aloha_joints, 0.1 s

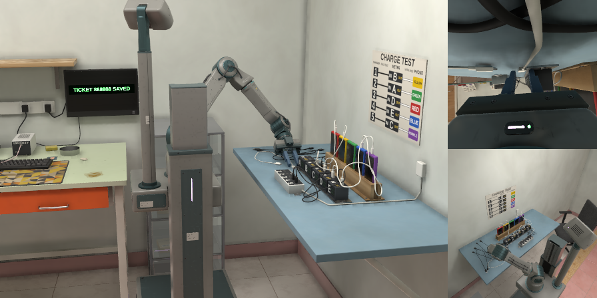R joints 43 45 -42 113 -38 50 -50, -9 -459 20, -84 -3 -54, 3 -100 1, 27. Torso joints 410. Base. Camera -2159 248 670, 95 -18 -25, -19 -98 0
[0.755, 0.782, -0.727, 1.966, -0.665, 0.865, -0.874, 0.24, 0.410, 0.000, 0.000, 0.000]

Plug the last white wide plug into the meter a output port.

[0.758, 0.785, -0.725, 1.967, -0.663, 0.861, -0.875, 0.00, 0.410, 0.000, 0.000, 0.000]
